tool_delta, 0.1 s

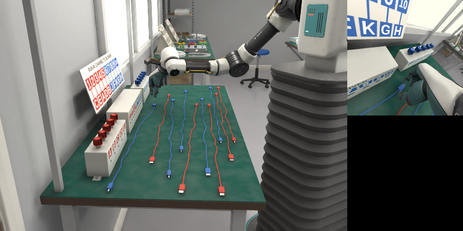R -104 432 1474, -12 99 -7, -47 0 88, 11, tips 15 28 125, 15 66 126, 6 44 75, -10 40 66, -21 39 60. Base. Camera 507, 0 35 94, 100 1 0

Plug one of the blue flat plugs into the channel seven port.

R498501500501489484500t500500500i500500500m500500500r500500500l500500500 B500500500
